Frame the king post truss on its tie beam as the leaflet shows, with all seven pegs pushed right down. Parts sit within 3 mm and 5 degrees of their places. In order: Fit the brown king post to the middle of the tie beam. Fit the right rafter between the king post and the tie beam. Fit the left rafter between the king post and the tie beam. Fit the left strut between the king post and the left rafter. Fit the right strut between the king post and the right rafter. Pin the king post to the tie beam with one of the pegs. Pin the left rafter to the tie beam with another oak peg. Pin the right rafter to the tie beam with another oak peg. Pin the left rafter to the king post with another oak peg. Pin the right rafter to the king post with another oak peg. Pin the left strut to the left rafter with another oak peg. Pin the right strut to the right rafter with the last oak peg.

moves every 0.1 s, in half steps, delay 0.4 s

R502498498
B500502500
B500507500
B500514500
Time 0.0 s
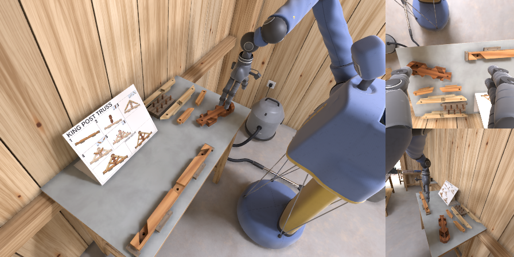C548 R565671464500600500437501422152t500408677i515590678m485590678e645570540

B499521500
B499527500
B499534500
B498541500
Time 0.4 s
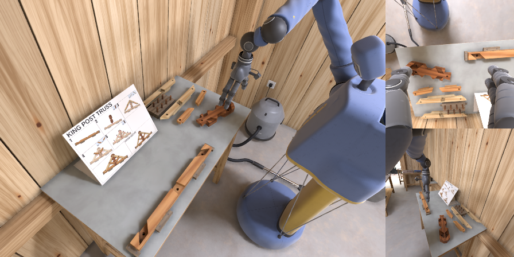C548 R564670463500600500437500422152t500408677i515590678m485590678e645570539

B498546500
B498551501
B498556501
B498560500
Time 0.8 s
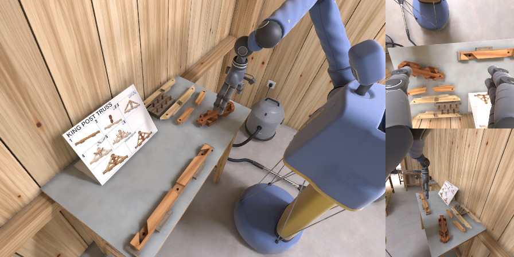C548 R556670452500600500437500422152t500408677i515590678m485590678e638570529

B499565499
B498568501
B497569501
B497571501
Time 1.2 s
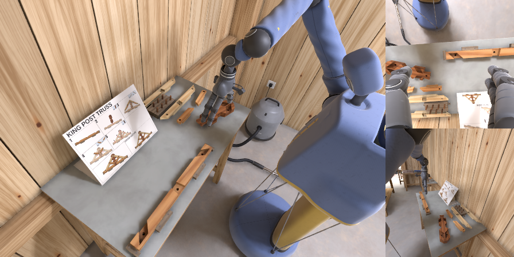C548 R541671433501600500437501422152t500408677i515590678m485590678e625570512

B498571501
R494502497 B498571500
B498571500
B497570500
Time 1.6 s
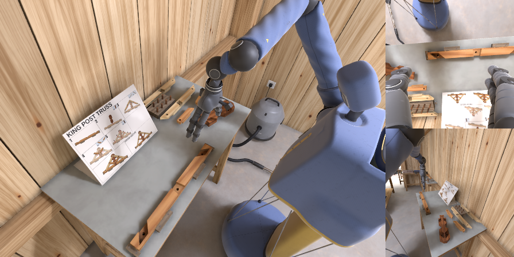C548 R529670413500600500437500422152t500408677i515590678m485590678e608569489

B497568501
B498565501
B498562500
B498557500
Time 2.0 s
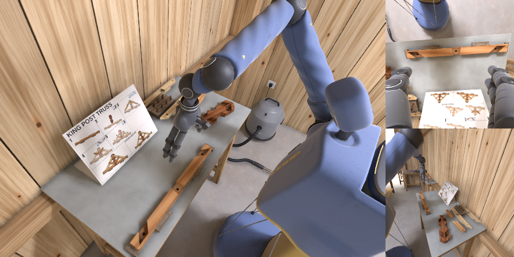C548 R506671385500600500437501422152t500408677i515590678m485590678e589570464

B498554500
B498549501
B499543501
B499537500
